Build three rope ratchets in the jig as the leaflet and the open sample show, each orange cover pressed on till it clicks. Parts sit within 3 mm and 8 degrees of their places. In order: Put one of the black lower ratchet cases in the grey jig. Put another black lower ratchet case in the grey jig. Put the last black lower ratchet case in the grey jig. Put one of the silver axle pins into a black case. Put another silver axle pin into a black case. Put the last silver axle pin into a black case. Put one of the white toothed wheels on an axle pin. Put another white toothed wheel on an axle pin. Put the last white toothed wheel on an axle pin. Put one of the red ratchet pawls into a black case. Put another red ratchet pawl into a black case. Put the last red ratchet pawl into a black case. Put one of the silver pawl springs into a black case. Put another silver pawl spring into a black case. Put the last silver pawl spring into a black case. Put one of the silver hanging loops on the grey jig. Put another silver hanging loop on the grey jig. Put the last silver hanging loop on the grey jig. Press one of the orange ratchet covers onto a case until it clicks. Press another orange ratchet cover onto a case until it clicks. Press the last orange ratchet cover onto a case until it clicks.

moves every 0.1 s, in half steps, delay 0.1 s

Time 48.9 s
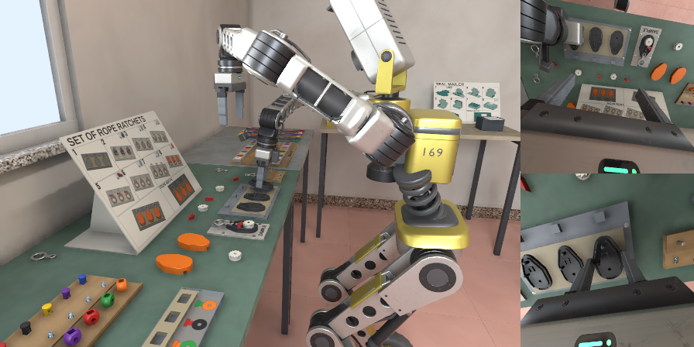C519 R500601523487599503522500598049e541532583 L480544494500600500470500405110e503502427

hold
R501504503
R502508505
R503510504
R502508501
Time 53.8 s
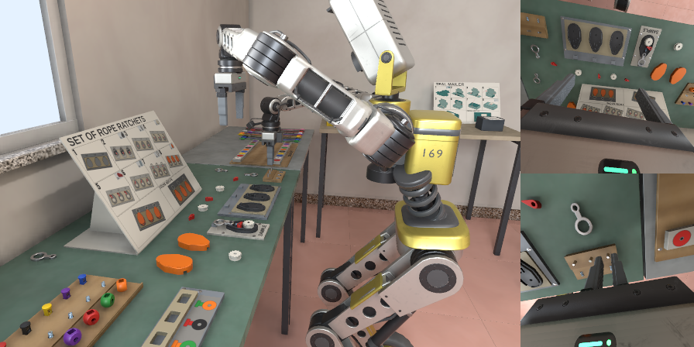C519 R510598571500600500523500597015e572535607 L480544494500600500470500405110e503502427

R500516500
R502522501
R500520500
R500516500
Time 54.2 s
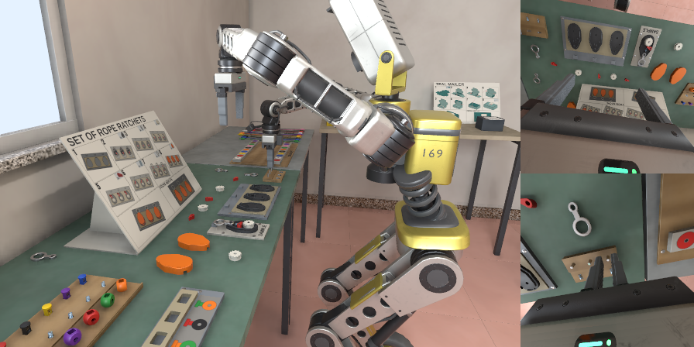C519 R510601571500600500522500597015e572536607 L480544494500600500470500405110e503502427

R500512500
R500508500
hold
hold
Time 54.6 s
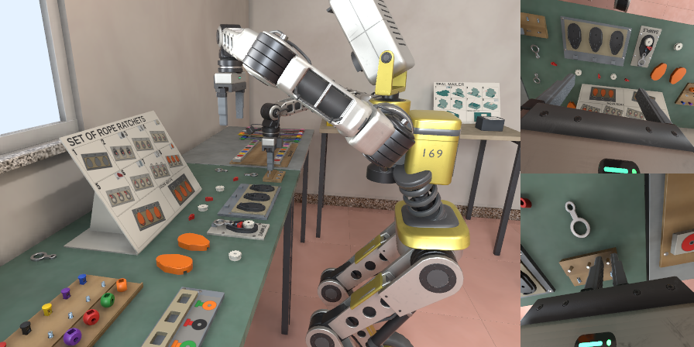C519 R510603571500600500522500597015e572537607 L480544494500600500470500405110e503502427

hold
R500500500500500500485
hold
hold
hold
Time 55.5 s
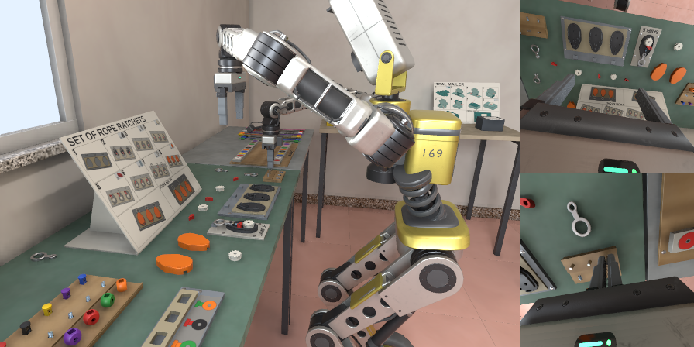C519 R510600571500600500522500597005e572536607 L480544494500600500470500405110e503502427

R495448451
R490458415
R488476390e432474462
R486488382e425478454
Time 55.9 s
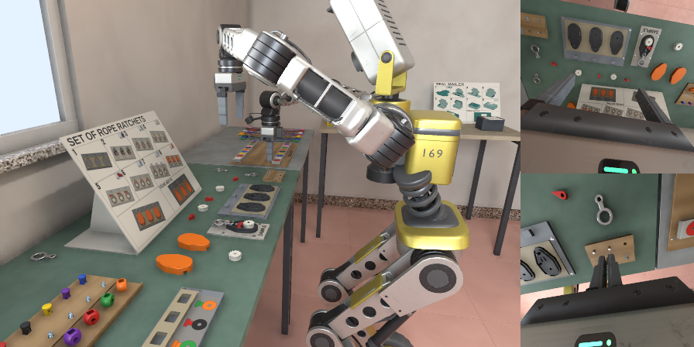C519 R508591558500600500522500597005e567532604 L480544494500600500470500405110e503502427

R487500383e424486446
R487508388e427494441
R488518397
R490532412
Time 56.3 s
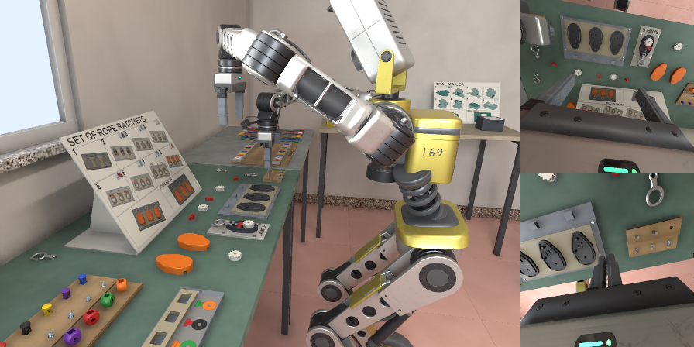C519 R506591534501600500522500597005e551528592 L480544494500600500470500405110e503502427

R492540436
R496540466
R500528488
R500514500
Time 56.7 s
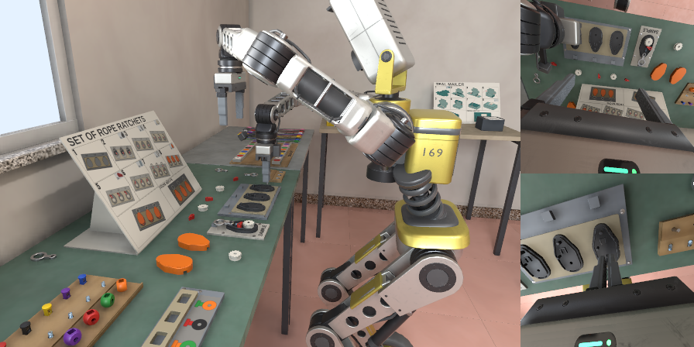C519 R505599522501600500522500597005e541532583 L480544494500600500470500405110e503502427

hold
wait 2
R500502500
R500506500
R500510500
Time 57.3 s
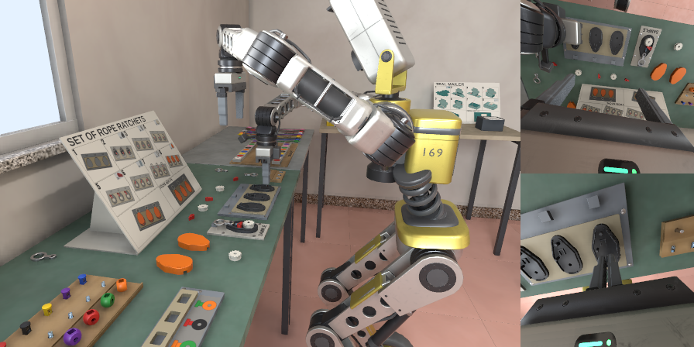C519 R504600522500600500522500597005e541533583 L480544494500600500470500405110e503502427

R500510500
R500510500
R500508500
hold
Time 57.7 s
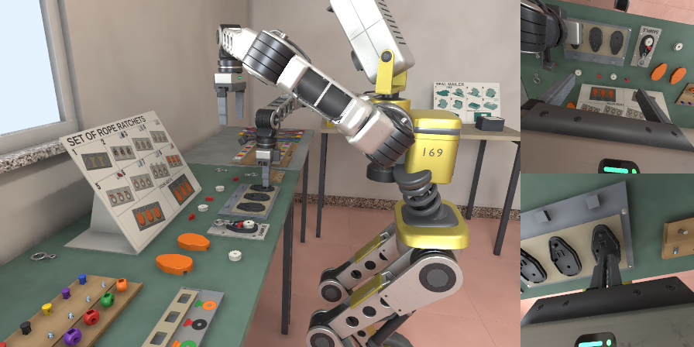C519 R504602522500600500522500597005e541534583 L480544494500600500470500405110e503502427

R500502500
hold
hold
R500500500500500500510
hold
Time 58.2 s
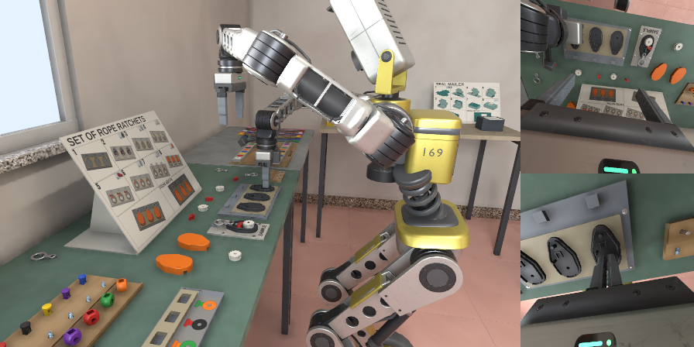C519 R504603522500600500522500597006e541534583 L480544494500600500470500405110e503502427

hold
hold
R500498500
R500486500
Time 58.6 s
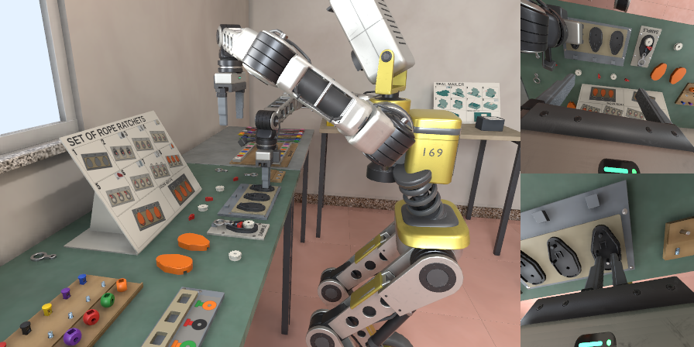C519 R504603522500600500522500597015e541534583 L480544494500600500470500405110e503502427

R501470503
R502454517
R503446536
R507456570
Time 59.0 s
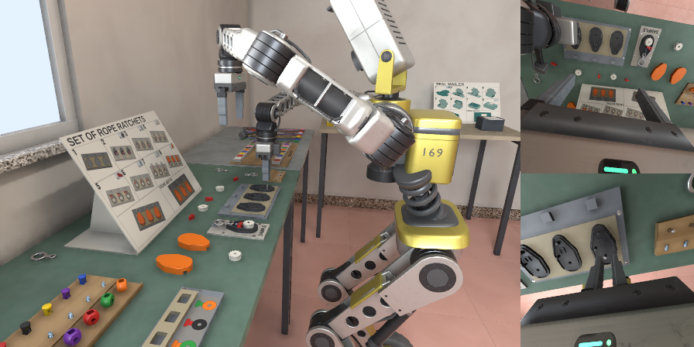C519 R505595525500600500522500597015e542532585 L480544494500600500470500405110e503502427

R510472602e564488558
R510490618e576500565
R510502618e574508557
R509516608
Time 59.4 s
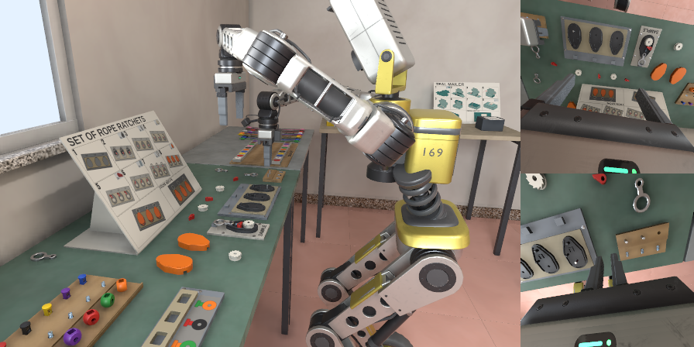C519 R507590546500600499522501597015e555529596 L480544494500600500470500405110e503502427

R508526592
R506532558
R503532527
R501522507
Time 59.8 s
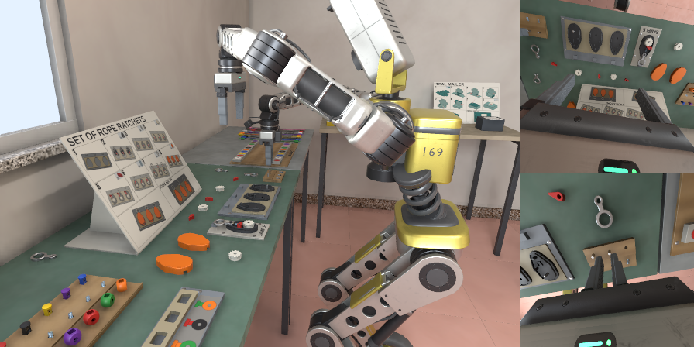C519 R508596562500600499522501598015e566533604 L480544494500600500470500405110e503502427

hold
hold
hold
R498510499
R498520499
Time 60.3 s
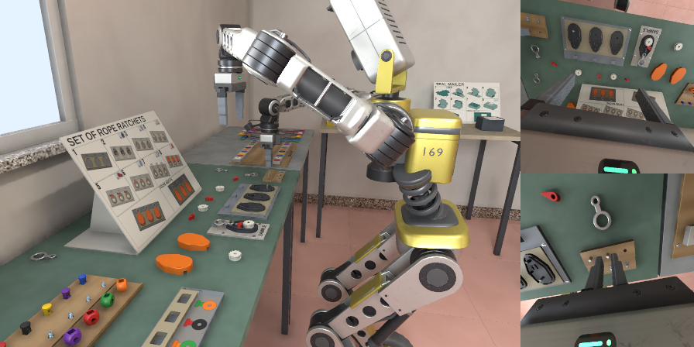C519 R508598563500600500522500597015e566534604 L480544494500600500470500405110e503502427

R499522502500498500500
R499518502
R500514500
R500510500
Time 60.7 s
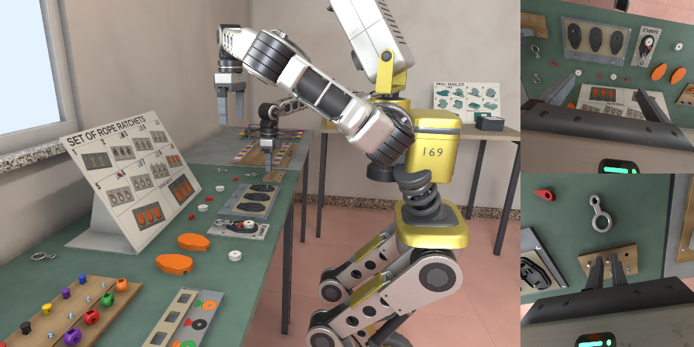C519 R508602563500600500521500598015e566536604 L480544494500600500470500405110e503502427

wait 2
R500500500
hold
R500500500500500500485
hold
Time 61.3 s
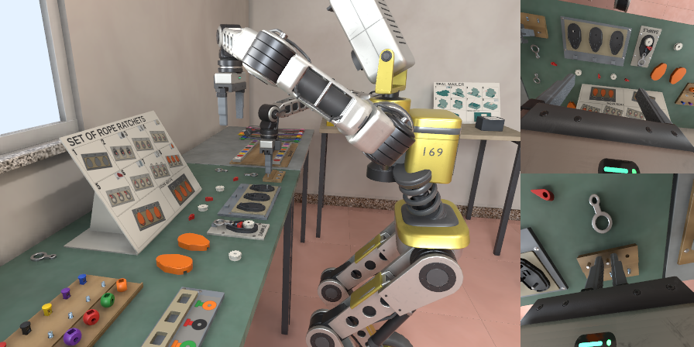C519 R508603563500600500521500598015e566537604 L480544494500600500470500405110e503502427

hold
hold
R500498500 L499500497
R500486500 L499496481500498500500
R499470497 L497492460500496500500
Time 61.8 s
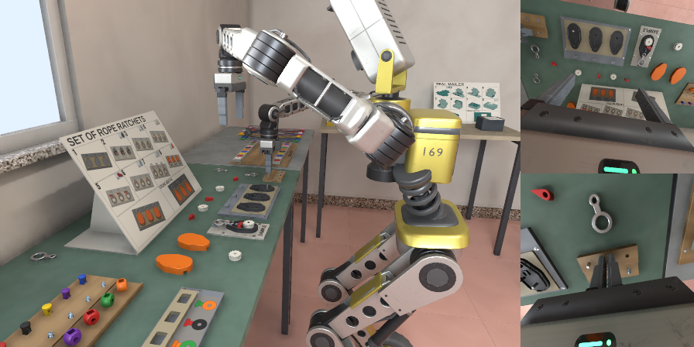C519 R508603563500600500521500598005e566537604 L480544493500600500470500405110e503502427

R499454486 L495486426500494500500
R495448468 L494482396500492500500
R490454435e462470474 L493478377500490500500e526508400
R487466404e439470457 L491478372500490500500e534510402
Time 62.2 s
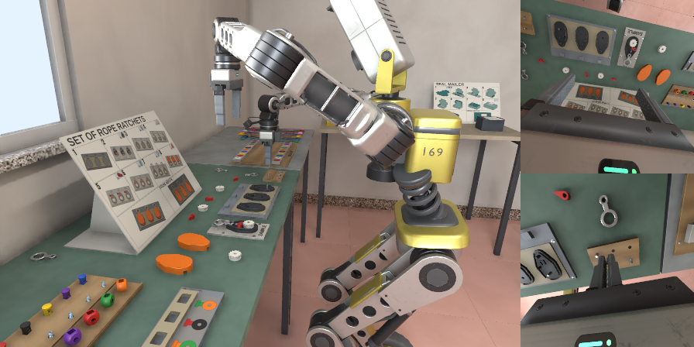C519 R507593558500600500522500598005e565533603 L479540476500600500475500403110e505503414

R485480387e427478446 L491478372500490500500
R484488381500502500500e425486438 L491478372498490499500e542514416
R484496381e426490431 L494476375498490499500e547506428
R484502386e432494425 L494478384498490499500e547504439
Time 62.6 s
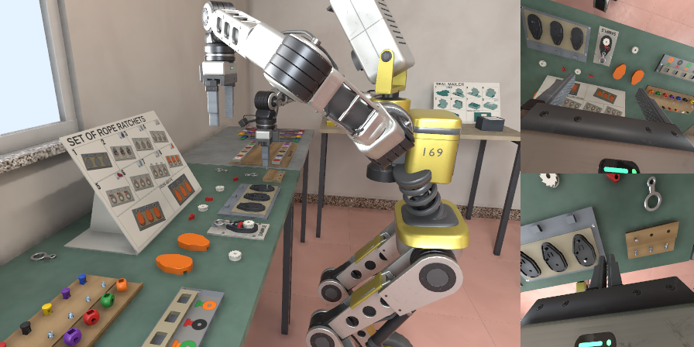C519 R504589534500600500522499597005e550528592 L477536449500600500482500402110e513506394

R485508391e439498425 L494484412500492500500e535506458
R487516399 L496490445
R489526409 L498496476
R489536425
